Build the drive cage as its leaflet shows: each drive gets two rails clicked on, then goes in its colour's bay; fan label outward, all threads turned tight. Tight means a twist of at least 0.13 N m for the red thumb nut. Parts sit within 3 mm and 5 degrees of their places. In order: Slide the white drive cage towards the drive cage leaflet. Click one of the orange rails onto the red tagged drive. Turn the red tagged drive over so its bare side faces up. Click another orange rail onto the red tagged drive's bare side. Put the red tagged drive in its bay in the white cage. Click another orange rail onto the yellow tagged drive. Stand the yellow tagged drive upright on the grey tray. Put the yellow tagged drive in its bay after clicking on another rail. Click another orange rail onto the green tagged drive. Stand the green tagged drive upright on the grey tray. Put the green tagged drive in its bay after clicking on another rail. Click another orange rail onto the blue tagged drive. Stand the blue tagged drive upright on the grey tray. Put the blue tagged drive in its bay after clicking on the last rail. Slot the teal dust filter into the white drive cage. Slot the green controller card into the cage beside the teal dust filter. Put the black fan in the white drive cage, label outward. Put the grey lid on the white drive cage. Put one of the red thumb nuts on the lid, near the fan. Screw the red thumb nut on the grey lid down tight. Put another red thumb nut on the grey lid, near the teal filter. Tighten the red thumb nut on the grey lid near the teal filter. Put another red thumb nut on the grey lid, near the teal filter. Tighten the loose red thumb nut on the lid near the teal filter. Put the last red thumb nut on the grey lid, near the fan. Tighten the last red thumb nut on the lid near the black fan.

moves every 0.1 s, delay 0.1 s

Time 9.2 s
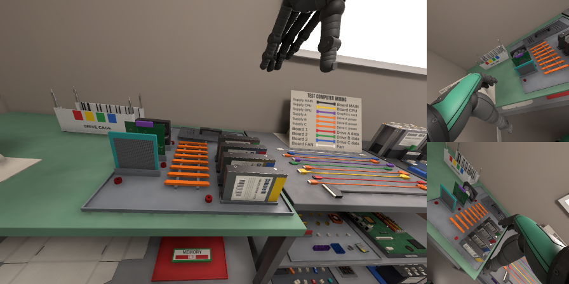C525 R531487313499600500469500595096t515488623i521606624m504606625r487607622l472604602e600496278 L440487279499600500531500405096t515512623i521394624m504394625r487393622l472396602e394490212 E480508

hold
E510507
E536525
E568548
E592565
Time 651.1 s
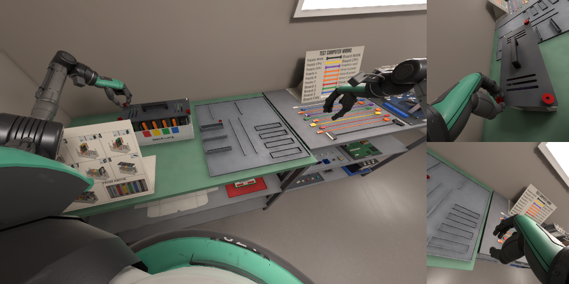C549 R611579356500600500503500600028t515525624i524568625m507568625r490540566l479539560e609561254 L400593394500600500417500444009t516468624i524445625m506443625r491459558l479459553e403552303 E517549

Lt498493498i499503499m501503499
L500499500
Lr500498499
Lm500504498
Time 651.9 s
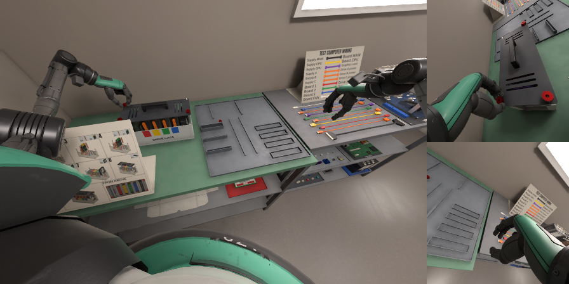C549 R611579356500600500503500600028t515525624i524568625m507568625r490540566l479539560e609561254 L401593394500600500417500444012t515470624i524443626m507442626r490458556l478459551e404550305 E517549

L500499500500494500500t500502500i500498500m500497500
L500499500500479500500t500502500i500497500m500497500
L500498500501465500500t500505500i500492500m500492500r500501502l500501502
L501498499501457500500m500494500r500501506l500501503
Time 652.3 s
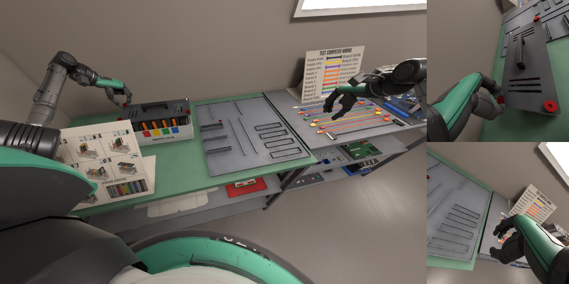C549 R611579356500600500503500600028t515525624i524568625m507568625r490540566l479539560e609561254 L400593394500600499431499427017t515472625i524441626m507439626r490458556l478459551e401554300 E517549

L502498499501451500500t500501500r500501505l501502506e490521472
L502499500501447500500t500498500l501501505
L501499500501446499500r500499504l500500503e504515492
L500500501501445499500l500500502
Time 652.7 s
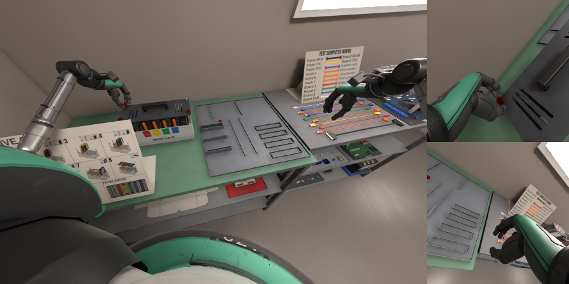C549 R611579356500600500503500600028t515525624i524568625m507568625r490540566l479539560e609561254 L400592394500600500499500400025t515474625i524434626m507434626r490459561l479461557e395563288 E517549

L500501501500444500500l500500502
L499500501500443500500t500494500i500505500m500506500r500501503l501501502
L499500501500442500500
L500500501499442500500i500506500m500506500
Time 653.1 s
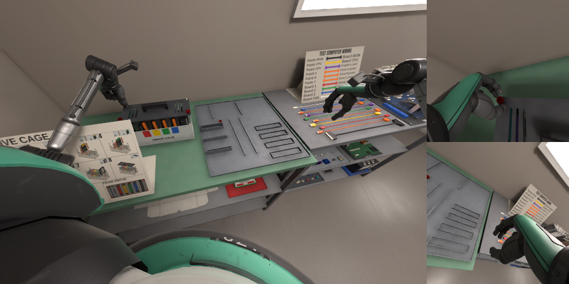C549 R611579356500600500503500600028t515525624i524568625m507568625r490540566l479539560e609561254 L400593394501600501574500433019t515470625i524436626m507436626r490459565l479461559e403567293 E517549

L500501501499442501500t500500499i500506500m500507500
L501501500499453501500i500506500m500506500
L502500500499477501500i500506499m500504499
L502500500498505500500t501500500i500506499m499502498
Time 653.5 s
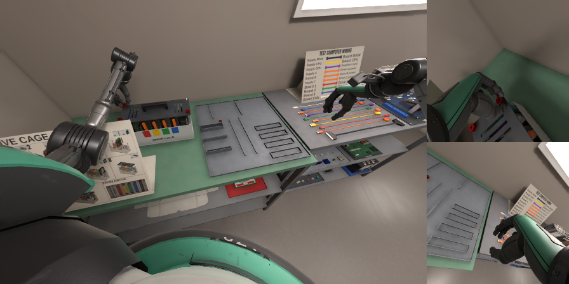C549 R611579356500600500503500600028t515525624i524568625m507568625r490540566l479539560e609561254 L399593394500600501600500500013t515470624i524443626m507441627r490460566l479461560e419563308 E517549

L502500499498532500500t501499500i500502500m499505498
L502499498499550500500t501494499i499502499m499507497r500500499l500500499e460515465
L502499498499556500500t500490498i498504498m500508497r500500497l500500497
L503499499499558500500t500489497i498506497l501500497
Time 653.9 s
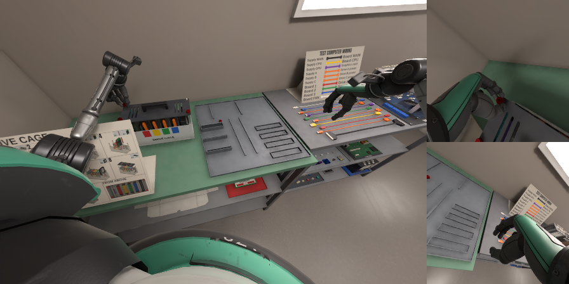C549 R611579356500600500503500600028t515525624i524568625m507568625r490540566l479539560e609561254 L400593394500600500587500451011t516469624i524444626m506443626r490460566l479461559e412566301 E517549

L503498499499558499500t499490497i498508497m500507497r500500497
L503498499500557499500t499490497m500508497r500500497l501499497
L503498499500556499500
L502498499500555499500r500500497
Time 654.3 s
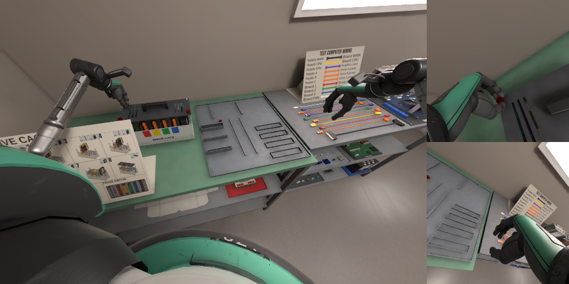C549 R611579356500600500503500600028t515525624i524568625m507568625r490540566l479539560e609561254 L400593394499600499530499405009t516468624i524445625m506442626r490460562l480461556e398565288 E517549

L501499499500554499500r500500497l500500498
L501499499500552499500t500493498i499505498m499506497r500500499
L500499500499547499500t500498500i500501500m500501500r500500501l500500501
L499500500499543499500t500500499i500499500m500499500
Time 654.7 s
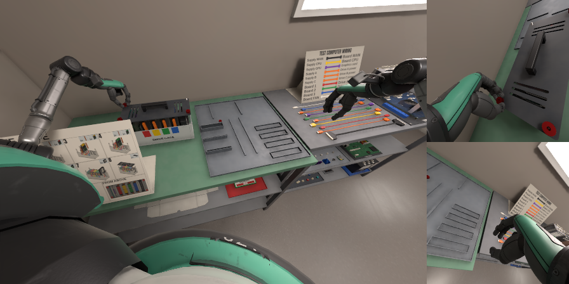C549 R611579356500600500503500600028t515525624i524568625m507568626r490540566l479539560e609561254 L400593394499600500444499417010t515469624i524445625m506443626r491460559l479460553e397560293 E517549

L500499499500533499500t500501500i500498500m500497501
L501499499500517499500t499501499i500498499m500496500
L500499500500496500500t499502500i500497500m500497500
L499498500500476501500t499505500i500491500m500492499r500500502l500500501
